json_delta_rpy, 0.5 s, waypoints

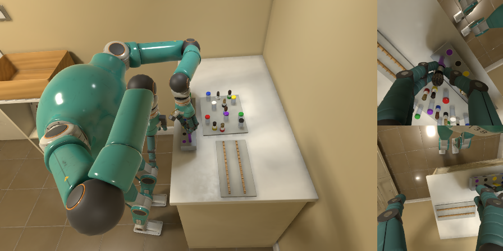R 278 -142 1078, 0 0 -100, 0 100 0, 126, tips 0 -75 146, 12 74 147, -12 74 147. L 349 56 932, 7 -6 -100, -79 60 -9, 9, tips 0 14 145, 12 -11 146, -12 -13 146. Base. Camera 468 -575 1670, -12 65 -75, 99 10 -7

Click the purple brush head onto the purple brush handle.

{"right": {"position": {"x": 0.2, "y": 0.1, "z": 0.3}}, "left": {"position": {"x": -0.1, "y": -0.4, "z": -5.8}, "grip": 0.00, "thumb": {"thumb_x": 0.0, "thumb_y": -16.1, "thumb_z": -7.0}, "index": {"index_x": 0.0, "index_y": 14.9, "index_z": -7.0}, "middle": {"middle_x": 0.0, "middle_y": 15.1, "middle_z": -6.1}}, "base": {"forward": -0.1, "left": -0.2, "turn_left": 0.0}}
